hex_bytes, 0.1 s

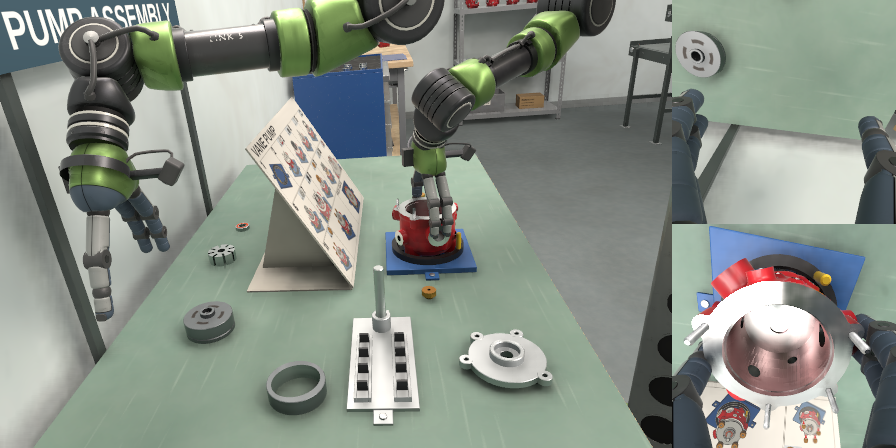R 138 386 856, -1 100 -1, 18 -1 -98, 112, tips 0 -66 147, 12 64 147, -12 64 147. L -264 270 510, 0 100 0, -2 0 -100, 126, tips 0 75 145, 12 -74 147, -12 -74 147. Base. Camera 1319, -4 41 91, 100 9 0

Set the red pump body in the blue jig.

8008008008017FF80E3A3800800800800800800800800800800800800800800800000800800800800800800800800800800800800
